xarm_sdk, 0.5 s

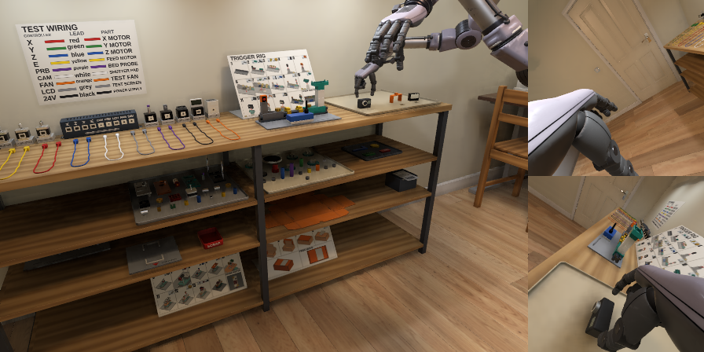R 493 -454 919, 0 0 -100, 89 45 0, 44, tips 15 6 125, 24 85 126, 5 43 74, -11 40 66, -27 37 59. L 472 334 1141, 12 23 -97, -62 -74 -25, 96, tips 15 12 123, 26 -105 124, 5 -106 125, -16 -106 122, -40 -102 103. Base. Camera 552 1267 1236, 23 -89 -39, -97 -23 -5
right.set_servo_cartesian([493.4, -453.6, 919.1, -180.0, 0.1, 117.0])
right.set_gripper_position(385)
right.move_thumb(15.1, 5.8, 124.7)
right.move_index(24.0, 85.3, 125.6)
right.move_middle(5.0, 43.4, 73.5)
right.move_ring(-11.3, 40.4, 65.8)
right.move_little(-27.0, 37.3, 59.0)
left.set_servo_cartesian([472.2, 334.1, 1140.6, -165.5, 3.1, -39.2])
left.set_gripper_position(850)
left.move_thumb(15.0, 12.0, 123.1)
left.move_index(25.9, -105.4, 124.4)
left.move_middle(5.0, -106.2, 125.3)
left.move_ring(-16.1, -106.3, 121.7)
left.move_little(-39.7, -102.0, 103.2)
base.move(0.0, 0.0, 0.0)

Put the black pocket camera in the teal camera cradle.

right.set_servo_cartesian([493.3, -453.8, 900.6, -180.0, 0.1, 118.0])
right.set_gripper_position(436)
right.move_thumb(15.2, 2.4, 124.1)
right.move_index(24.3, 90.2, 125.5)
right.move_middle(5.0, 43.4, 74.5)
right.move_ring(-11.3, 40.4, 66.7)
right.move_little(-27.1, 36.8, 59.3)
left.set_servo_cartesian([472.2, 334.1, 1140.7, -165.5, 3.1, -39.2])
